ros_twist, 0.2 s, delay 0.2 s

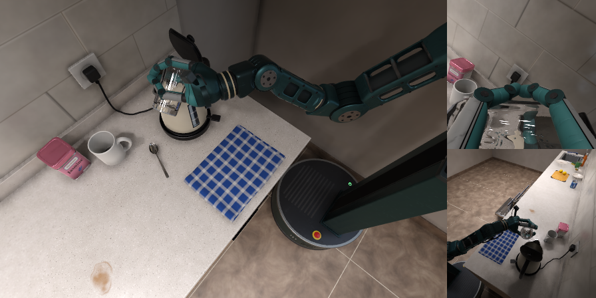R 594 445 307, 93 36 -7, 37 -93 3, 11, tips 0 -8 152, 2 1 149, -26 15 148. Camera 225 638 723, 28 -33 -90, -76 -65 0

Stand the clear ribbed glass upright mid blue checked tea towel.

twist: {linear: {x: -0.178, y: -0.046, z: -0.098}, angular: {x: -0.72, y: -0.18, z: 0.00}}
gripper: {position: 0.012}
thumb: {thumb_x: 0.000, thumb_y: 0.000, thumb_z: 0.000}
index: {index_x: 0.000, index_y: 0.000, index_z: 0.000}
middle: {middle_x: 0.000, middle_y: 0.000, middle_z: 0.000}
